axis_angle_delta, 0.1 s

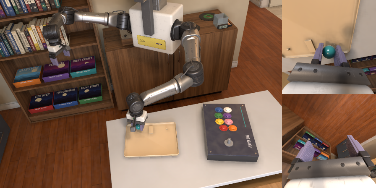R 534 -361 1090, 1 2 -100, 100 7 2, 94. L 637 203 870, 0 0 -100, 18 -98 0, 33. Base. Camera 1331 727 1860, -62 -43 -66, -50 86 -10

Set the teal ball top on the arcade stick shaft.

right position: 0.0 0.0 0.0
left position: -0.9 4.7 1.5; rotation: 0.00 0.00 1.00 9.5; gripper: 2.3
base: 0.0 0.0 0.0
